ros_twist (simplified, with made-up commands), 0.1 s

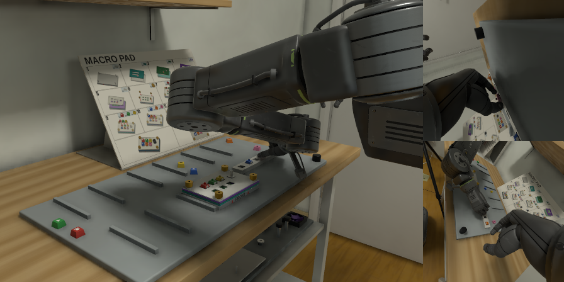R 327 -331 154, 0 0 -100, 72 70 0, 12, tips 13 22 104, 13 57 106, 5 36 62, -9 34 55, -18 33 50. L 428 -181 31, 86 -2 -50, 1 100 -1, 10, tips 13 -23 105, 13 -56 105, 5 -36 62, -8 -34 55, -18 -34 48. Base. Camera -41 673 361, 58 -76 -30, -79 -61 3

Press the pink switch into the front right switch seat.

right_twist: {linear: {x: 0.000, y: 0.000, z: 0.000}, angular: {x: 0.00, y: 0.00, z: 0.00}}
right_gripper: {position: 0.012}
right_thumb: {thumb_x: 0.000, thumb_y: 0.000, thumb_z: 0.000}
right_index: {index_x: 0.000, index_y: 0.000, index_z: 0.000}
right_middle: {middle_x: 0.000, middle_y: 0.000, middle_z: 0.000}
right_ring: {ring_x: 0.000, ring_y: 0.000, ring_z: 0.000}
right_little: {little_x: 0.000, little_y: 0.000, little_z: 0.000}
left_twist: {linear: {x: 0.000, y: -0.001, z: 0.059}, angular: {x: 0.00, y: 0.00, z: 0.00}}
left_gripper: {position: 0.009}
left_thumb: {thumb_x: 0.000, thumb_y: 0.000, thumb_z: 0.000}
left_index: {index_x: 0.000, index_y: 0.000, index_z: 0.000}
left_middle: {middle_x: 0.000, middle_y: 0.000, middle_z: 0.000}
left_ring: {ring_x: 0.000, ring_y: 0.000, ring_z: 0.000}
left_little: {little_x: 0.000, little_y: 0.000, little_z: 0.000}
cmd_vel: {linear: {x: 0.000, y: 0.000}, angular: {z: 0.00}}
